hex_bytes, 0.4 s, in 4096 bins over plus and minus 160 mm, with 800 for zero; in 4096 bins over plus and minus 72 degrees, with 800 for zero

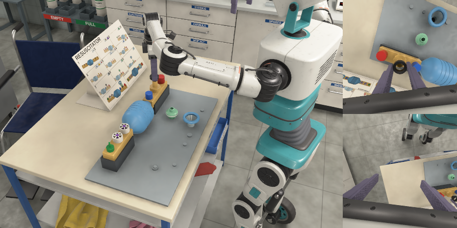R 314 581 1469, 0 100 0, -64 0 -77, 128. L -85 811 1254, 0 100 0, 11 0 -99, 41. Base. Camera 984, -1 64 77, 100 1 0

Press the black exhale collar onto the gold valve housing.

80080080080080080000080C7FD880800800800C3B800800800
